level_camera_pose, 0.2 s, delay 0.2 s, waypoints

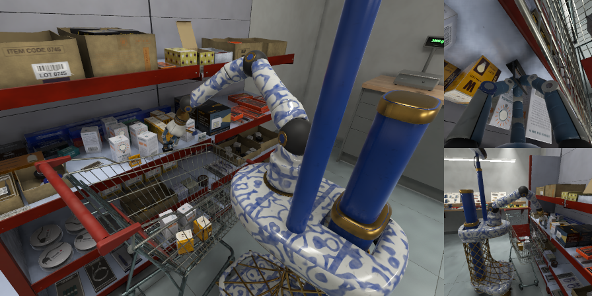R -236 566 995, -42 89 18, -40 0 -92, 1, tips 0 -7 146, 10 6 146, -7 3 146. Base. Camera 1413, 2 50 86, 100 -5 0
R441641499458589518460500408001t500500500i500500500m500500500 B500500500

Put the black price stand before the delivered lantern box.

R461629509458589518461501408000t500509496i488493493m511495493
